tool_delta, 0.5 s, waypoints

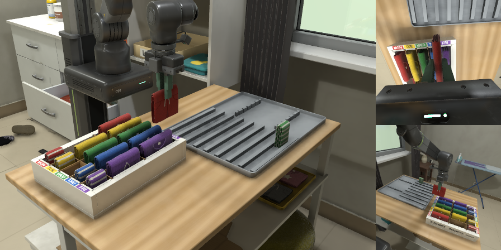R -64 427 1042, 0 100 0, 77 0 -64, 15. Base. Camera 638, 0 45 89, 100 -1 0

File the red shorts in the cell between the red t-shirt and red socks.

R341384501500500499495 B500500500
